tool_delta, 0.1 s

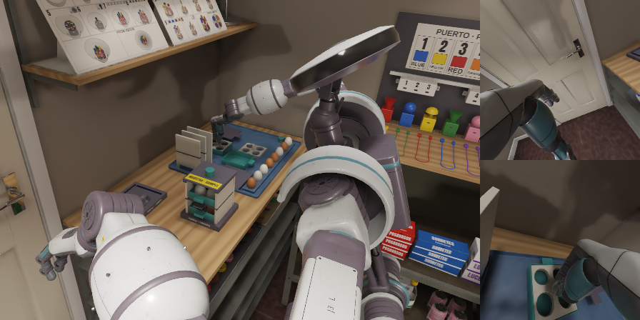R -71 862 1673, -2 100 9, -49 -9 87, 0, tips 21 43 153, 25 69 155, 9 56 79. L -304 627 534, -1 100 0, 96 1 -29, 119, tips 22 14 152, 30 -130 154, 6 -130 154. Base. Camera 931, 3 51 86, 100 -5 0

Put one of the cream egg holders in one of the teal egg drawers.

R500502510506501500500t503517495i503483494m500500500 L500500500 B500500500
